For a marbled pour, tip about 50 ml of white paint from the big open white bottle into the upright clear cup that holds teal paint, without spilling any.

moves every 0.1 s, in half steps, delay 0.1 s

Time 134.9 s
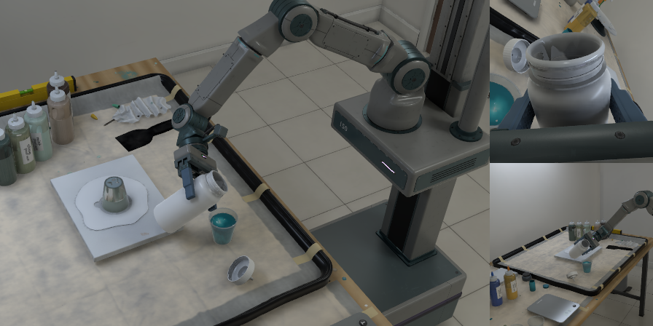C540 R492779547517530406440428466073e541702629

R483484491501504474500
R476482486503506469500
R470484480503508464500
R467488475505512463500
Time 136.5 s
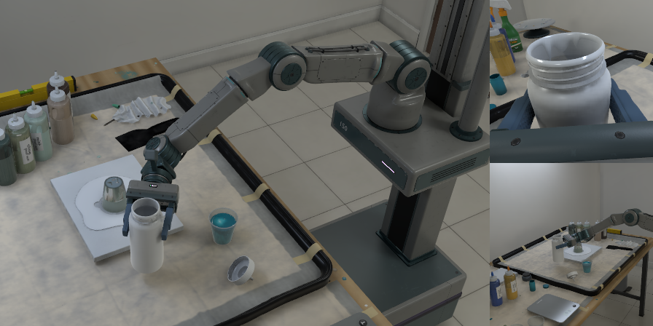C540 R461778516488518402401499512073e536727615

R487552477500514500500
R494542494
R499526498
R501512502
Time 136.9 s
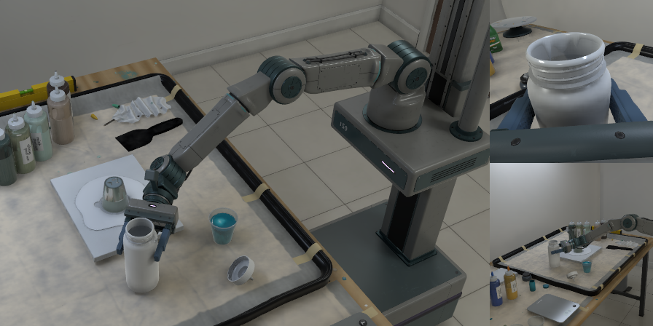C540 R459786512480518404402500520072e536735611

R501508502
R501504502
hold
hold
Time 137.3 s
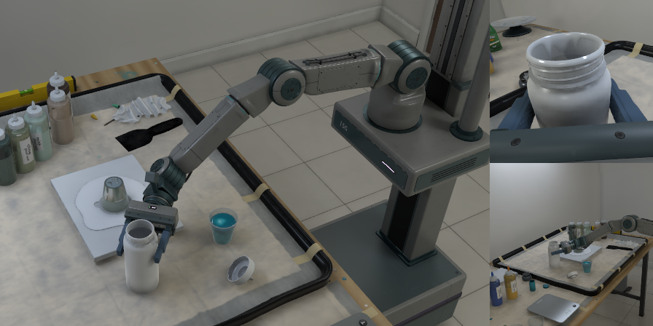C540 R459787512480517403402499520072e536736611

hold
R500498500
hold
hold
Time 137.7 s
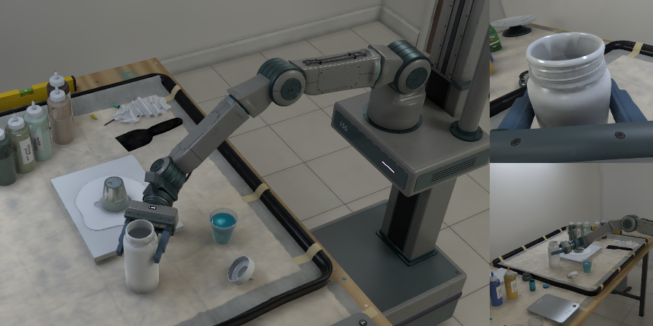C540 R459787512480518404402500520072e536736611

hold
R500500500500500500538
hold
hold
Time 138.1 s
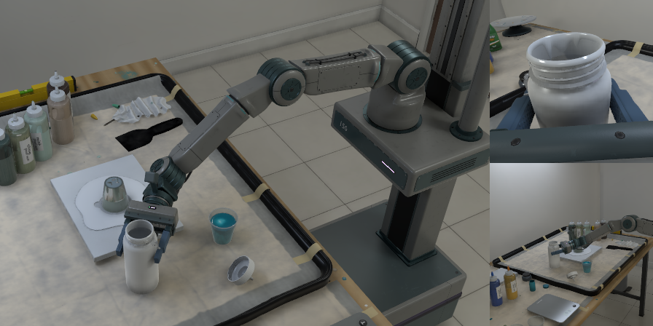C540 R459787512480518404402500520089e536736611

hold
R500500504
R503502514
R506500527
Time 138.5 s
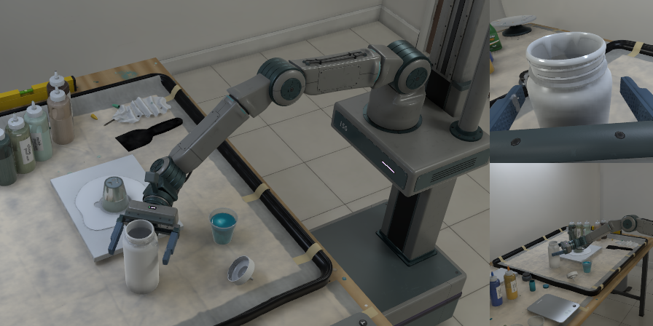C540 R459787512480518404402499520110e536736611

R510496543
R513488559
R517480575
R519470583
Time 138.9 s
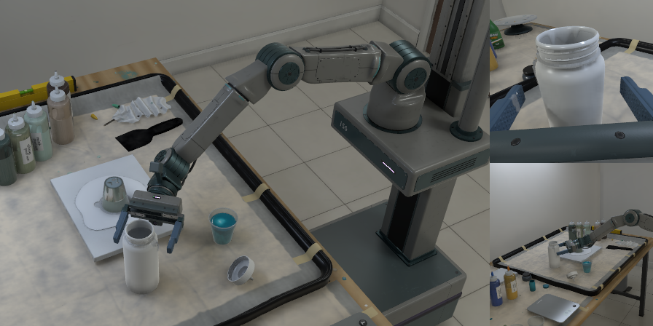C540 R461786522480517404402500520110e535729616

R519460583
R516454578
R513454564
R510462547
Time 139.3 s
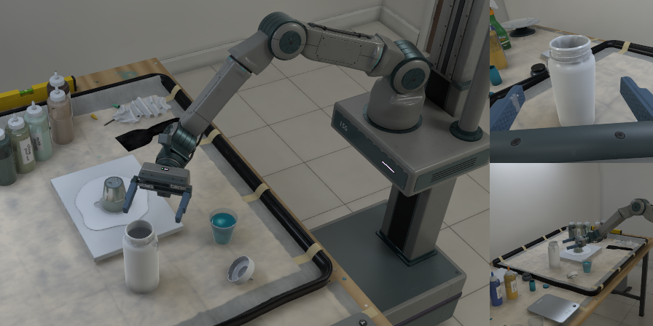C540 R464778538480517404402500520110e535714627

R508472530
R504482519
R502490508
hold
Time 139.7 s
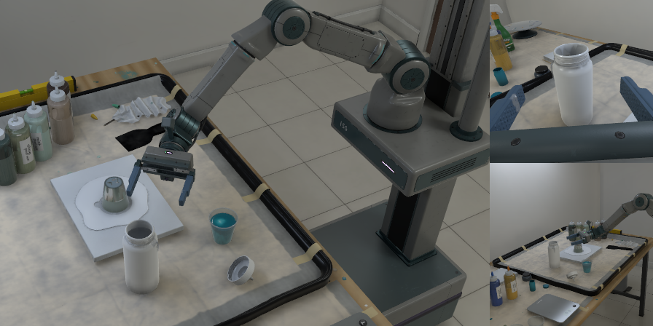C540 R466773544480518404402500520110e537707632

hold
hold
hold
hold
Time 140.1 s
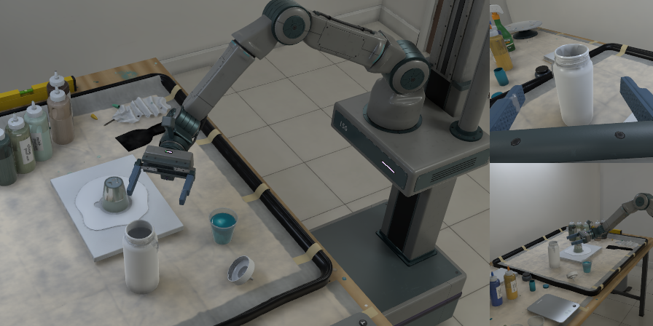C540 R466773544480518404402500520110e537706632

hold
hold
hold
hold
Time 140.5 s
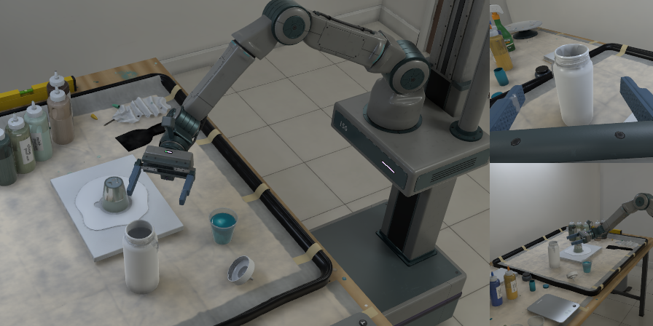C540 R466773544480518404402500520110e537706632

hold
hold
hold
hold
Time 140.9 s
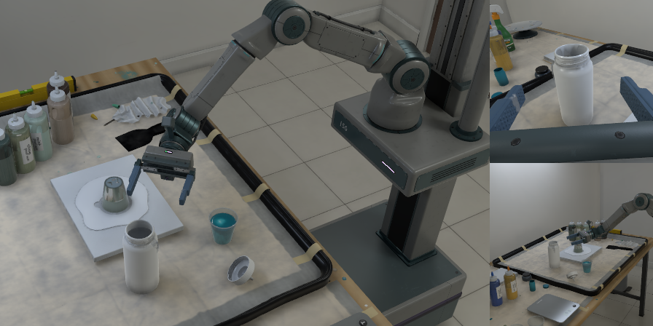C540 R466773544480518404402500520110e537706632

hold
hold
hold
hold
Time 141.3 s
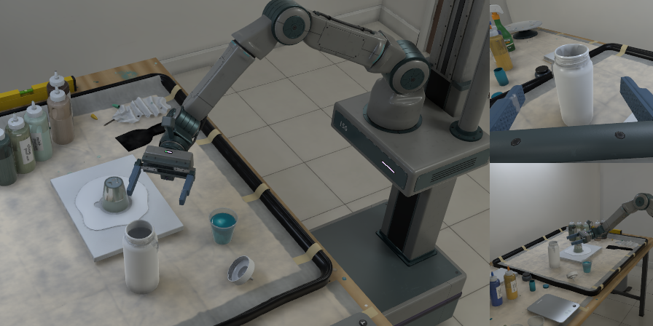C540 R466773544480518404402500520110e537706632

hold
hold
hold
hold
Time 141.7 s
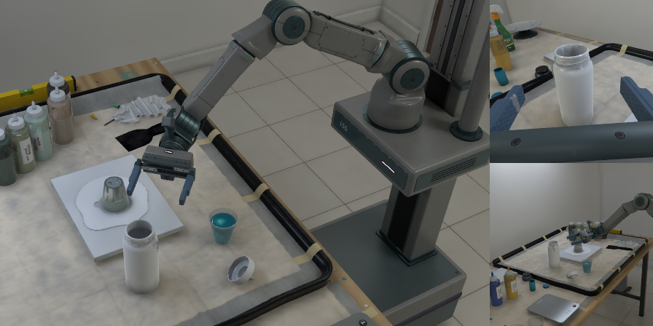C540 R466773544480518404402500520110e537706632

done
